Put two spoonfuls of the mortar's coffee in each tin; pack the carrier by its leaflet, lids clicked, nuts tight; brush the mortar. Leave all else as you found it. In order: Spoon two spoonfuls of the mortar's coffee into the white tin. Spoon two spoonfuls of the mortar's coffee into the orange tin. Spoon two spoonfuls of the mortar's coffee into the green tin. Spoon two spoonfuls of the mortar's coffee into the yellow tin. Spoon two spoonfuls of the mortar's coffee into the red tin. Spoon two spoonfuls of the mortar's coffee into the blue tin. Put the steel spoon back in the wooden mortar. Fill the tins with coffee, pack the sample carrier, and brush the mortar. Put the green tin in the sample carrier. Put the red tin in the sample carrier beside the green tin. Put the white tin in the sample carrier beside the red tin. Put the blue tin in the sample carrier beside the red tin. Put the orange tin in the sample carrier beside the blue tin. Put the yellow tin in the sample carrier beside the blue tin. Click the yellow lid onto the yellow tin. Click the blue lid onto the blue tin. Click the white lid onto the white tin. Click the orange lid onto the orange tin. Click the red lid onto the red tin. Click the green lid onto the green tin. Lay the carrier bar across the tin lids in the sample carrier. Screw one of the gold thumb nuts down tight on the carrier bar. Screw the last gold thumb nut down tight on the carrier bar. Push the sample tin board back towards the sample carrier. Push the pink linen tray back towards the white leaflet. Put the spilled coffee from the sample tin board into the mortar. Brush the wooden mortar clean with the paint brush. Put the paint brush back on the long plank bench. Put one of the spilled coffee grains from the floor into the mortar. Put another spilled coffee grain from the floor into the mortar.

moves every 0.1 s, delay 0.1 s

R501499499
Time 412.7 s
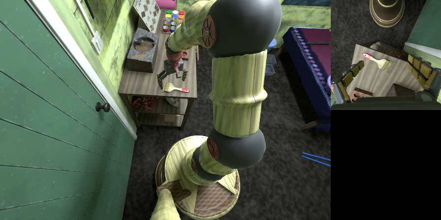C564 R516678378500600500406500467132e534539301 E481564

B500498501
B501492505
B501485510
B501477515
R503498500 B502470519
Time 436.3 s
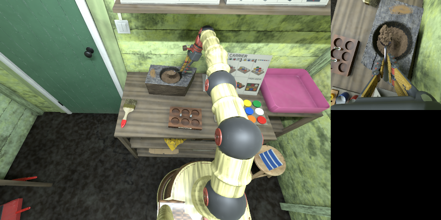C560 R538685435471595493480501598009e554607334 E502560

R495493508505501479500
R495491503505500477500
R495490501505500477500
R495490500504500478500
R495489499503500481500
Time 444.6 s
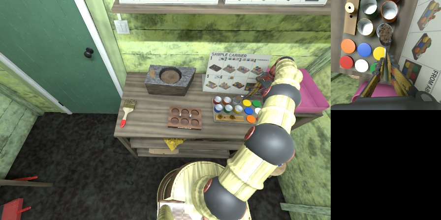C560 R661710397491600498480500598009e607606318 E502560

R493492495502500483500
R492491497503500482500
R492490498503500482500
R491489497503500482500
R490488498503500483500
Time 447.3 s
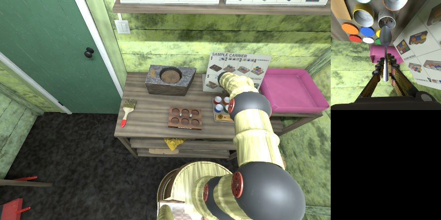C560 R646692394581557513482503598009e567594300 E502560

hold
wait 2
R499490498501500500500
R497481499
R486473504501500501500
R471472509
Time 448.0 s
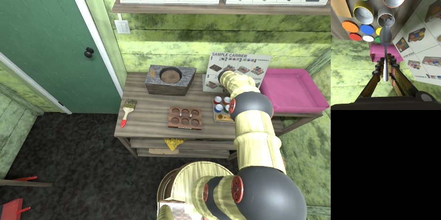C560 R643685395581557515481501598009e565590298 E502560

R455477516500501501500
R445483522
R441486524
R440486523500500501500
R440485523
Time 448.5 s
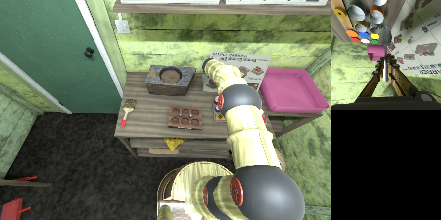C560 R615676406581558514482501598009e555588302 E502560

R441484523500500501500
R441485523
R441486523500500501500
R442486523500500502500
R442486523
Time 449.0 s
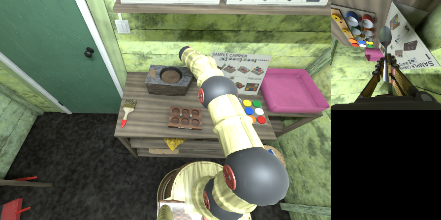C560 R583668419580559513482501598009e542589312 E502560

R442487523
R442490523
R442494523500499501500
R442498522
R445500521500500501500
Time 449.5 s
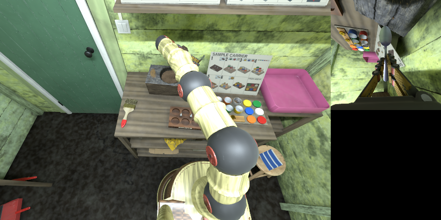C560 R554665431579560513482502598009e530596322 E502560

R449503520
R465509514501499499500
R482515505502499497500
R493516499502499497500e490521508
R496514498501500498500
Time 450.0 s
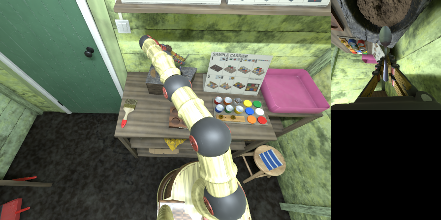C560 R534671438581558514482501598009e516612332 E502560

R495511497
R492509497500500499500
R490505497
R491504496500500501500
R499505497499500508500
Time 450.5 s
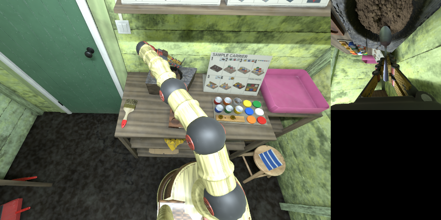C560 R529677438581557514483501598009e513617333 E502560

R508509499497500518500
R514511500496500525500
R516513501495500528500
R512513501495499527500
R506512500496500524500
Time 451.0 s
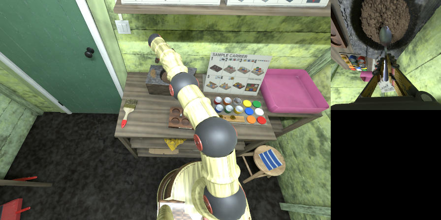C560 R534685439551586508482501598009e526606333 E502560

R499507498498500515500
R493502497499500506500
R493502497499500507500
R497506498498500514500
R506508499497500520500
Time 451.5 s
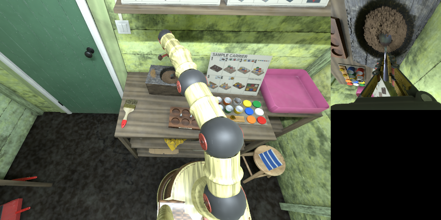C560 R532689439531595505482501598009e533604333 E502560

R511506500496500523500
R513502500495500526500
R512497500495500528500
R510493499495500530500
R507490497495500530500
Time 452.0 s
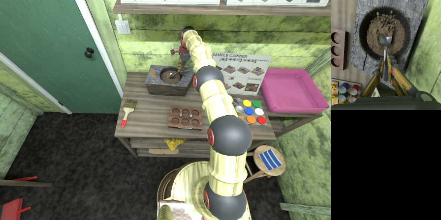C560 R535690439483599496481500598009e549604337 E502560

R504488494495500530500
R501486492495500530500
R501486488496500526500
R503488484497500520500
R505491478499500508500
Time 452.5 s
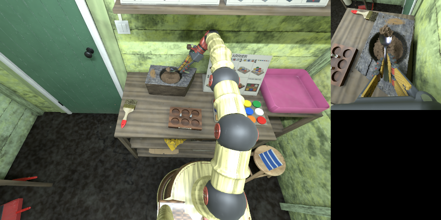C560 R535685434440579490481499598009e564608338 E502560

R508494472500500497500
R507495472501500492500
R505496477501500492500
R503498487500499495500
hold
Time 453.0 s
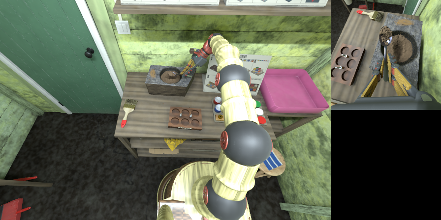C560 R539683424447584491482499598009e563595329 E502560

hold
R502498499
hold
hold
hold
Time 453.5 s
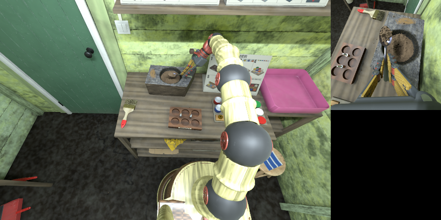C560 R539684423447584491481499598009e563595329 E502560

R501497498
hold
hold
hold
R506497497500500499500
R511497495500500497500
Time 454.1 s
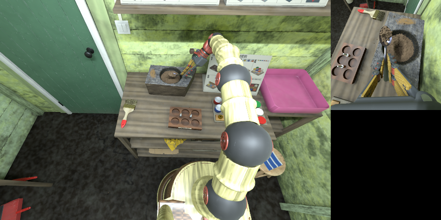C560 R539683423447584490481499598009e563595328 E502560

R517497493501500496500
R521497491501500495500
R519497492501500496500
R513498494500500497500
R507498497500500498500
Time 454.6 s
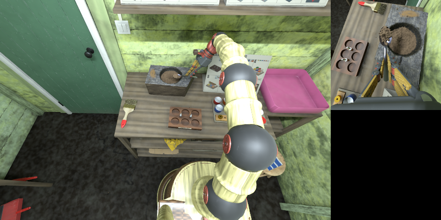C560 R548683420453588492481499598009e565591325 E502560

hold
hold
R500498498
hold
hold
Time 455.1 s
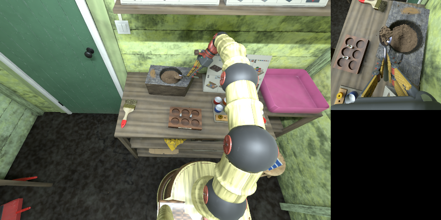C560 R549683419454589492481500598009e565590325 E502560

R501499499
R501500500
hold
R500498499
hold
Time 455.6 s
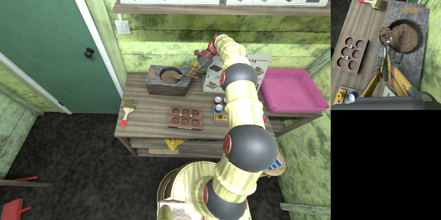C560 R549683420454589492481500598009e565591325 E502560

hold
R506499496
R515502492500500499500
R528505487
R539507481500500498500
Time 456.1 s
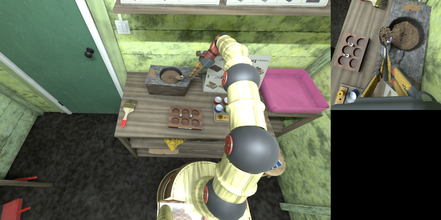C560 R556685417455589492481500598009e568590324 E502560

R550510476501500498500
R556511474501500497500
R558512473500500497500
R558512473500500496500
R558512473
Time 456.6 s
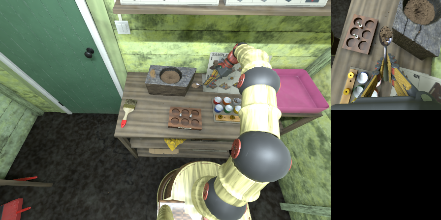C560 R585692404459591493482499598009e579587317 E502560

R558512473500500497500
R558512473500500496500e524509494
R557513473500500496500e524511493
R556513473500500496500
R557511473500500496500
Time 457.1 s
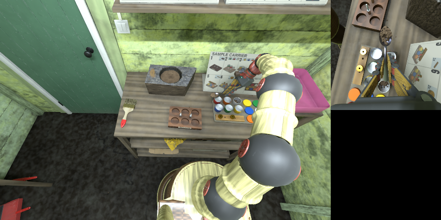C560 R616698389464593494482499598009e592589311 E502560

R557511473500500496500
R557512473500500497500
R557513473500500497500
R556512474501500496500
R551510477501500496500
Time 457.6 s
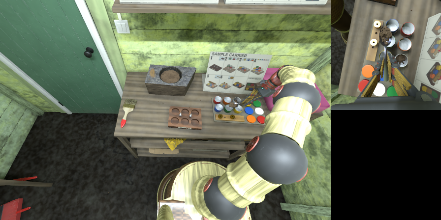C560 R647705374468595495482500598009e606594306 E502560

R542508480500500497500
R529505486500499497500
R517502491
R507500496
hold
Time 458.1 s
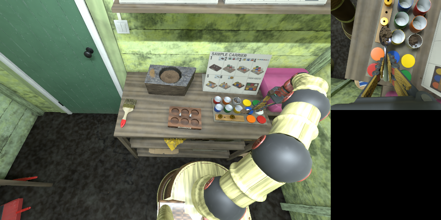C560 R662709368471596495481500598009e613598305 E502560

hold
hold
hold
hold
Re499509500
R497497499
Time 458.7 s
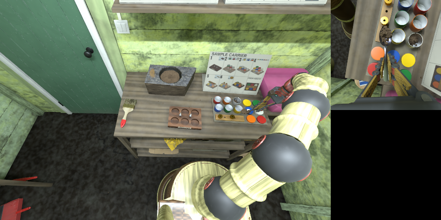C560 R662709368471596495481500598009e613598305 E502560

hold
R498498499
hold
hold
R499498505500500498500
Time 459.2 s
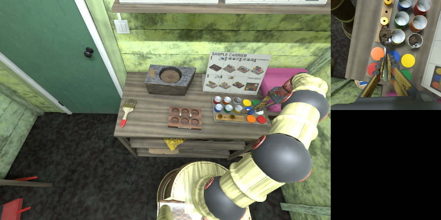C560 R661709368471596494481500598009e613598304 E502560

R498499512501500497500
R497499520501500495500
R496500523501501494500
R496498520502500491500
R496497514503500488500
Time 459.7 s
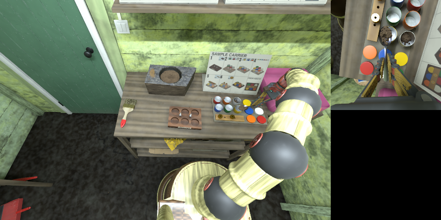C560 R660710378481598496482501598009e609599308 E502560

R494494506504500485500
R493493500503500483500
R492491497503500482500
R491491497503500482500
R491490497503500482500
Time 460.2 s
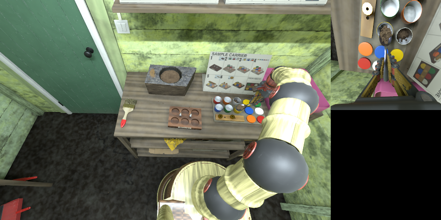C560 R658707380513599502482500598009e595588303 E502560

R491488498503500482500
R489487498502500482500
R488487497502501483500
R488488496503501483500
R489488496503500483500
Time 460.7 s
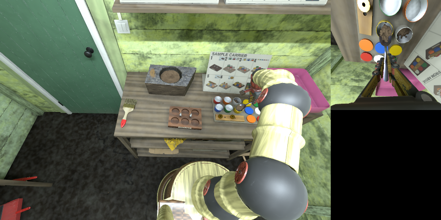C560 R653701379544589507483501598009e580582296 E502560

R488489496502500483500
R488488497502500484500
R489488497502500485500e483506495
R489488497503500486500e486502499
R490488498503500487500e489501500
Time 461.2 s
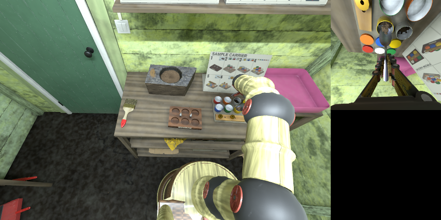C560 R647696378568572511482501598009e570584291 E502560

R492488498502500489500e491501502
R493490497501501491500
R494490498501500492500
R496493498
hold
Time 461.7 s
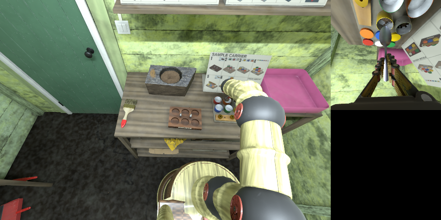C560 R644692378579560513482502598009e566585289 E502560

Re501497509
hold
hold
Re501500506
hold
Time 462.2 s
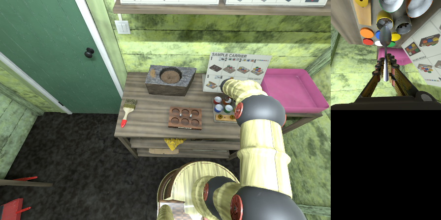C560 R644692378579560513483502598009e566585290 E502560

R500494499
R500485499
R493477503
R480473510
R466476518
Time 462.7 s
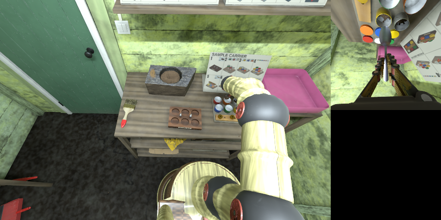C560 R640684380579560513482501598009e563580289 E502560

R454481527
R447486532
R445487533
R445486532
R446485531
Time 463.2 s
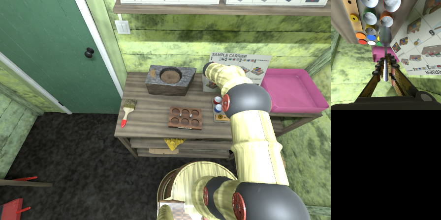C560 R616677395579560513483502598009e556580295 E502560

R446486531
R446487532
R446487532
R447486532
R447487532501500501500
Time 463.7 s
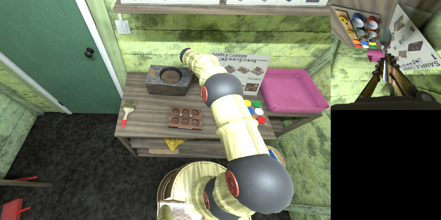C560 R583669415579560513483502599009e542584310 E502560

R448488531
R448491531
R447494532
R449498531
R453500528500499500500
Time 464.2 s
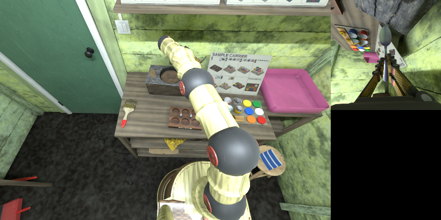C560 R554665433578561512484501599009e528596325 E502560

R458503525
R467507518501499499500
R478512511502499497500
R488513504502499496500
R493512499
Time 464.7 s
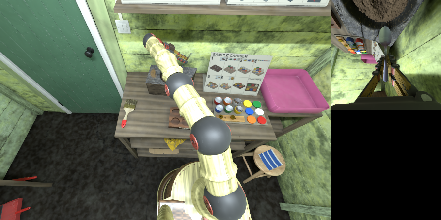C560 R538671442581558513483501599009e518612334 E502560

R493508497500500499500
R492506496
R491505496
R491505496
R491504497
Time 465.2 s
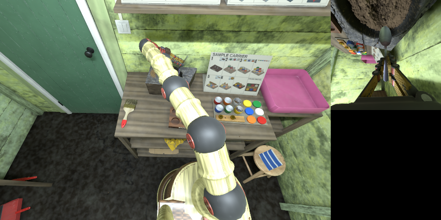C560 R533675441581557513483502599009e515616335 E502560

R491503497
R491504496
R493505496500500502500
R502507498499500511500
R511510500497500521500
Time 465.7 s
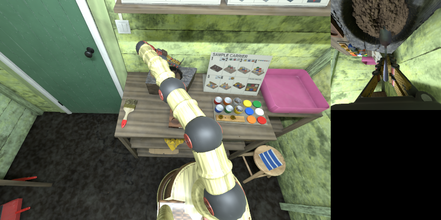C560 R529680440578562512483501599009e515616335 E502560

R516511500495500528500
R515513500495500529500
R510512501496500526500
R503511500497500520500
R496506498499500511500
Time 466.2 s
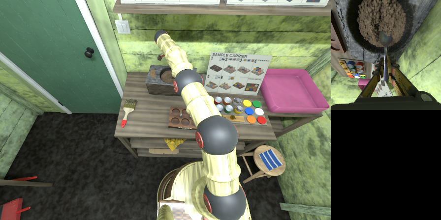C560 R533687441542590506483501598009e528606335 E502560

R492501496500500506500
R494502497499499509500
R501506498497500516500
R509507499496500522500
R512504500496500525500
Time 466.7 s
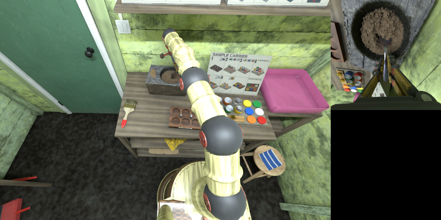C560 R532690441524597504482501598009e533604335 E502560

R513499499495500527500
R511494497495500529500
R509491495495500530500
R507489493495500530500
R504487491495500530500e535523512
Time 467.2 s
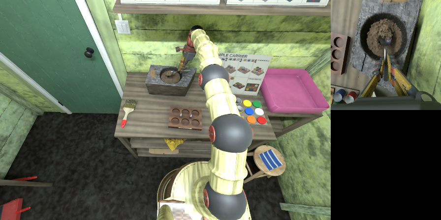C560 R536689440468595494482500598009e554605339 E502560

R502487488495500529500e531525510
R502488485496500523500e525518506
R503488481497500515500e517506500
R505492475499500504500e506490491
R507495471501500495500e498479484
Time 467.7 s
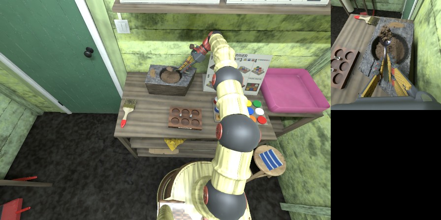C560 R537684431439579490482499598009e564604335 E502560

R506495474501500492500e495480485
R505496480501499493500e495488491
R503498490500499496500e497498499
R502500497e499505505
Re500507507
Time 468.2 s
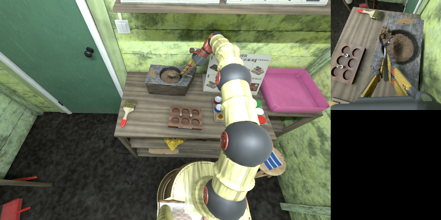C560 R539683424447584491482500598009e563595330 E502560

hold
hold
hold
R501497497
R502497498
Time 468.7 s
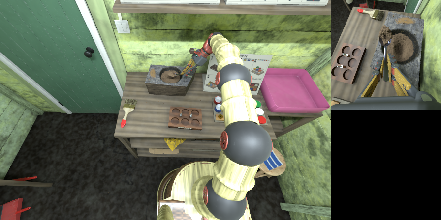C560 R539683423447584490482500598009e563595329 E502560

hold
hold
hold
R499499505501500497500
R499501514502500493500
R498502523502500488500
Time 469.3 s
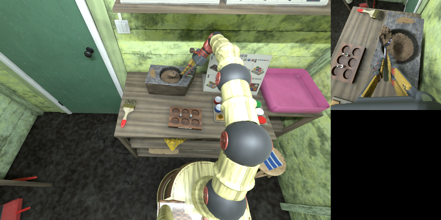C560 R539683425450586491482499598009e561596331 E502560

R497503527503500486500
R495501525504501483500
R495498518504501481500
R495493509505500479500
R495491503505500477500
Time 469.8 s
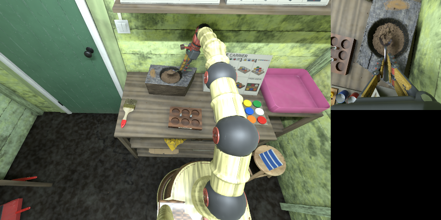C560 R537684437478597495482501598009e551598335 E502560

R495489501505500477500
R495489500504500478500
R495489500503500482500
R494488498503500485500
R494488497503500487500
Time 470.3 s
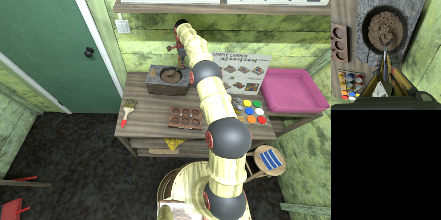C560 R535680439515599502482501598009e538595333 E502560

R495489497502500491500
R501499497499500503500
R507508499497500516500
R511512500496500524500
R511510501496500525500
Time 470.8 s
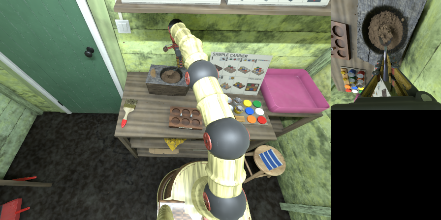C560 R535680439511599501482501598009e542595334 E502560

R509509500496500525500
R507508498496500525500
R504504496496500525500
R502500494496500524500
R500498492496500524500
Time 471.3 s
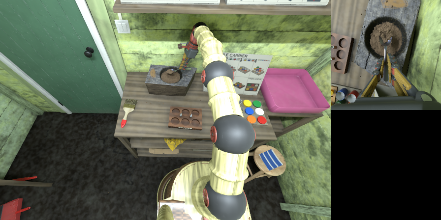C560 R537685438467594493482500598009e557602339 E502560

R500496491497500524500
R502495487498500518500
R504494482498500510500
R505493476500500502500
R506494473501500496500
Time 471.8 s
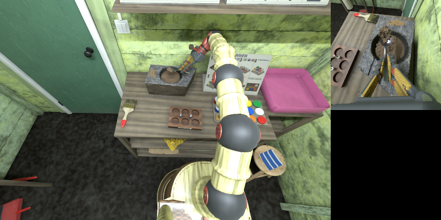C560 R537684432441580490482499598009e564600335 E502560

R505494475501500494500
R504496481500500495500
R503498490
R502499497499499499500
Re499518502
